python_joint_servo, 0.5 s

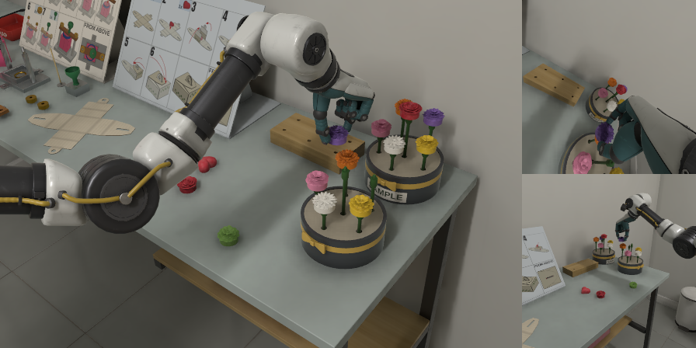R joints 55 44 63 26 -82 6, 561 -625 194, 0 0 -100, 88 -48 0, 22, tips 14 20 124, 15 70 126, 7 45 63, -10 43 56, -22 42 51. Torso joints 302. Base. Camera -220 -827 725, 72 32 -61, 37 -93 -5
arm.servo_j([0.959, 0.770, 1.095, 0.446, -1.434, 0.111])
arm.gripper.move(0.022)
arm.move_thumb(0.014, 0.020, 0.124)
arm.move_index(0.015, 0.070, 0.126)
arm.move_middle(0.007, 0.045, 0.063)
arm.move_ring(-0.010, 0.043, 0.056)
arm.move_little(-0.022, 0.042, 0.051)
torso.move(0.302)
base.move(0.000, 0.000, 0.000)

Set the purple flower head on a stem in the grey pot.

arm.servo_j([1.156, 0.832, 0.690, 0.390, -1.248, -0.040])
arm.gripper.move(0.007)
arm.move_thumb(0.016, 0.032, 0.122)
arm.move_index(0.016, 0.059, 0.123)
arm.move_little(-0.021, 0.042, 0.051)
